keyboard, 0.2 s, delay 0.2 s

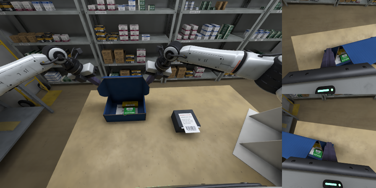R 35 376 455, -35 89 30, 94 32 15, 0. L -238 379 440, 32 88 34, 95 -32 -7, 0. Base. Camera 558, 0 72 70, 100 0 0

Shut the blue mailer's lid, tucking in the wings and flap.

R> a4 f1 s4 L> d5 f1 s3
